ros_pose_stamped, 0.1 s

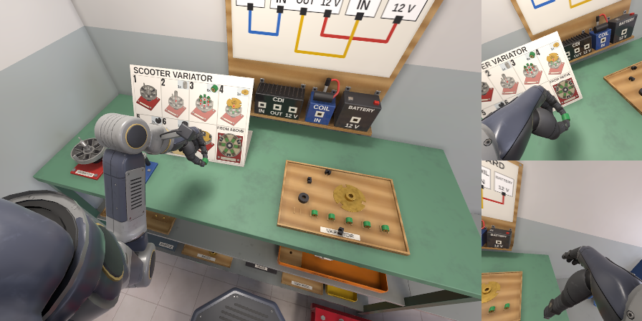R 338 -409 1130, 46 15 -87, 81 -46 36, 96, tips 15 -12 123, 21 106 124, 4 106 125, -13 107 122, -28 104 102. L 421 236 966, 4 -33 -94, -99 -11 0, 2, tips 15 -35 124, 16 -58 125, 7 -45 63, -10 -42 56, -22 -42 51. Base. Head 18 52. Camera 104 23 1423, 59 19 -78, 31 -95 0
right_pose: {position: {x: 0.3385, y: -0.4094, z: 1.1299}, orientation: {x: 0.818, y: 0.516, z: 0.244, w: 0.064}}
right_gripper: {position: 0.0960}
right_thumb: {thumb_x: 0.0150, thumb_y: -0.0121, thumb_z: 0.1231}
right_index: {index_x: 0.0211, index_y: 0.1057, index_z: 0.1242}
right_middle: {middle_x: 0.0040, middle_y: 0.1063, middle_z: 0.1253}
right_ring: {ring_x: -0.0125, ring_y: 0.1067, ring_z: 0.1216}
right_little: {little_x: -0.0281, little_y: 0.1044, little_z: 0.1022}
left_pose: {position: {x: 0.4208, y: 0.2360, z: 0.9655}, orientation: {x: 0.733, y: -0.659, z: 0.125, w: 0.111}}
left_gripper: {position: 0.0019}
left_thumb: {thumb_x: 0.0150, thumb_y: -0.0346, thumb_z: 0.1242}
left_index: {index_x: 0.0157, index_y: -0.0583, index_z: 0.1253}
left_middle: {middle_x: 0.0067, middle_y: -0.0448, middle_z: 0.0630}
left_ring: {ring_x: -0.0104, ring_y: -0.0421, ring_z: 0.0561}
left_little: {little_x: -0.0221, little_y: -0.0421, little_z: 0.0510}
base: {forward: 0.0000, left: 0.0000, turn_left: 0.000}
head: {pan: 0.315, tilt: 0.900}

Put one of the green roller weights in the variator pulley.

right_pose: {position: {x: 0.3385, y: -0.4095, z: 1.1300}, orientation: {x: 0.818, y: 0.516, z: 0.243, w: 0.064}}
left_pose: {position: {x: 0.4189, y: 0.2900, z: 0.9729}, orientation: {x: 0.736, y: -0.662, z: 0.108, w: 0.097}}
left_gripper: {position: 0.0000}
left_thumb: {thumb_x: 0.0160, thumb_y: -0.0490, thumb_z: 0.1192}
left_index: {index_x: 0.0178, index_y: -0.0440, index_z: 0.1202}
left_ring: {ring_x: -0.0106, ring_y: -0.0423, ring_z: 0.0560}
left_little: {little_x: -0.0217, little_y: -0.0421, little_z: 0.0508}
head: {pan: 0.313, tilt: 0.899}
